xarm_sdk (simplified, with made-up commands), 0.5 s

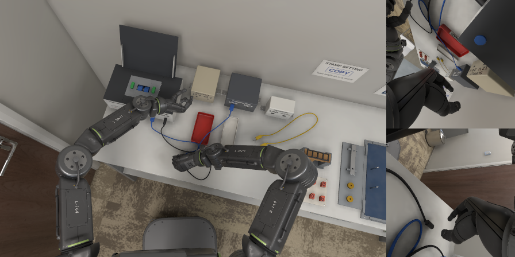R 445 -28 57, 50 45 -74, -63 77 4, 12, tips 12 22 104, 13 57 105, 6 36 62, -9 34 55, -18 33 50. L 672 -77 181, 77 -63 -9, 58 63 52, 14, tips 13 -21 104, 13 -58 106, 5 -36 62, -8 -34 55, -18 -33 50. Base. Camera 218 -74 1159, 31 -2 -95, -4 -100 1
right.set_servo_cartesian([444.6, -28.4, 56.8, 176.9, 41.9, -142.9])
right.set_gripper_position(125)
right.move_thumb(12.3, 21.9, 104.3)
right.move_index(12.5, 56.6, 105.5)
right.move_middle(5.6, 36.1, 61.9)
right.move_ring(-8.5, 33.6, 55.2)
right.move_little(-18.4, 32.7, 50.1)
left.set_servo_cartesian([672.2, -76.6, 181.1, 99.9, 58.4, 58.9])
left.set_gripper_position(149)
left.move_thumb(12.6, -20.6, 104.1)
left.move_index(13.0, -58.3, 105.6)
left.move_middle(5.4, -36.3, 62.4)
left.move_ring(-8.3, -34.3, 55.1)
left.move_little(-17.7, -33.2, 49.7)
base.move(0.0, 0.0, 0.0)

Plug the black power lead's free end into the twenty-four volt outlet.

right.set_servo_cartesian([445.9, -29.4, 50.4, 176.6, 41.9, -135.4])
right.set_gripper_position(126)
right.move_thumb(12.1, 21.6, 104.1)
right.move_index(12.4, 56.2, 105.4)
right.move_middle(5.5, 36.4, 62.0)
right.move_ring(-8.7, 33.6, 55.5)
right.move_little(-18.2, 32.7, 50.3)
left.set_servo_cartesian([672.2, -76.9, 181.1, 99.9, 58.4, 58.9])
left.move_thumb(12.7, -20.4, 104.2)
left.move_index(12.9, -58.4, 105.5)
left.move_middle(5.4, -36.3, 62.5)
left.move_ring(-8.3, -34.3, 54.4)
left.move_little(-18.0, -33.2, 49.0)
base.move(0.1, -0.1, 0.0)
